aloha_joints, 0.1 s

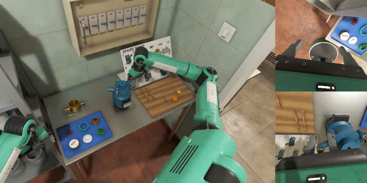R joints 73 70 -64 104 -95 100 41, 553 -446 208, 3 -1 -100, 16 99 0, 34. L joints 87 36 -81 97 -92 97 -119, 611 154 203, -1 0 -100, 0 -100 0, 110. Torso joints 628. Base. Camera 155 158 996, 34 -54 -77, -78 -62 9
[1.513, 0.623, -1.419, 1.690, -1.607, 1.692, -2.080, 1.00, 1.283, 1.222, -1.125, 1.815, -1.651, 1.738, 0.719, 0.31, 0.628, 0.000, 0.000, 0.000]

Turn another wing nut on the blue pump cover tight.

[1.512, 0.628, -1.418, 1.692, -1.606, 1.691, -2.083, 1.00, 1.299, 1.195, -1.121, 1.817, -1.624, 1.778, 0.724, 0.23, 0.628, 0.000, 0.000, -0.002]
